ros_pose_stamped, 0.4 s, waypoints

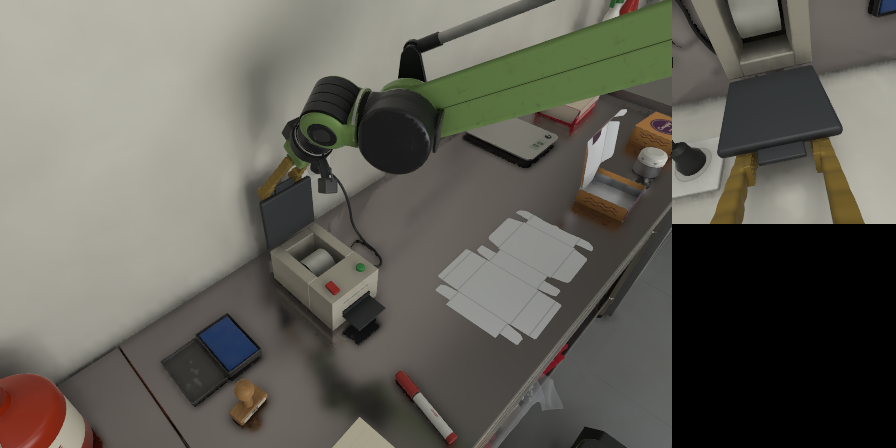R 964 380 1087, 57 0 -82, 0 100 0, 57. Camera 394 773 1631, 53 -50 -69, -69 -72 -1
pose: {position: {x: 0.9640, y: 0.3805, z: 1.0865}, orientation: {x: 0.000, y: 0.954, z: 0.001, w: 0.298}}
gripper: {position: 0.0566}

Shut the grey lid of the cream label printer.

pose: {position: {x: 0.8979, y: 0.3809, z: 1.0690}, orientation: {x: 0.002, y: 0.955, z: 0.002, w: 0.297}}
